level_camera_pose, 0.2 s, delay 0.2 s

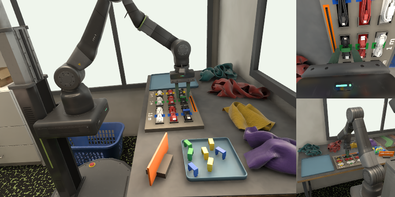R 127 387 850, 0 100 0, -100 0 5, 39. Base. Camera 433, -5 41 91, 99 11 0
R532597463500600500400500505039 B500500500

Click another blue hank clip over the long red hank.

R530590453500600500401500516039
